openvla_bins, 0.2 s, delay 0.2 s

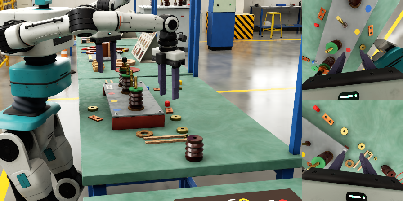R 66 -25 1463, 3 94 33, 63 24 -74, 59. L -189 -138 1703, 0 96 29, -71 21 -68, 59. Base. Camera 532, 0 -96 -28

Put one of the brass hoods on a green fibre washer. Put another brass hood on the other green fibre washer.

139 151 128 129 127 127 117 112 162 130 128 117 125 117 128 128 128
